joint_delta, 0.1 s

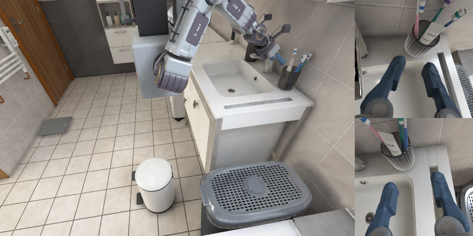R joints 158 -7 26 107 19 -1 8, 500 -77 1081, 76 6 -65, 13 -99 5, 45. L joints 140 19 42 98 22 -1 -24, 534 68 1082, 69 -36 -63, -38 -92 11, 23. Torso joints 692. Base. Camera -1 -737 1387, 7 76 -65, 99 -14 -4

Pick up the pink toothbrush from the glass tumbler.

R485500527491538512552500 L500500500500500499500500 B500500500
